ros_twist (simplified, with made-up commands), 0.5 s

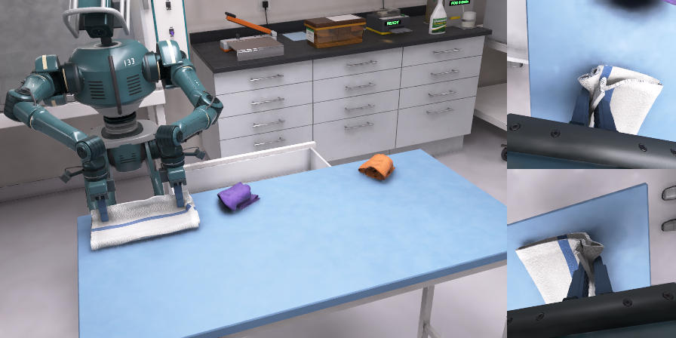R 602 -107 875, 9 -1 -100, -100 3 -9, 9. L 609 114 875, 9 1 -100, 100 -3 9, 9. Base. Camera 1954 -40 1648, -86 25 -45, 30 95 -5

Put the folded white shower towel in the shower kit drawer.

right_twist: {linear: {x: 0.004, y: 0.000, z: 0.213}, angular: {x: 0.00, y: 0.00, z: 0.05}}
right_gripper: {position: 0.005}
left_twist: {linear: {x: 0.002, y: 0.000, z: 0.216}, angular: {x: -0.01, y: 0.00, z: 0.05}}
left_gripper: {position: 0.005}
cmd_vel: {linear: {x: 0.000, y: 0.000}, angular: {z: 0.000}}
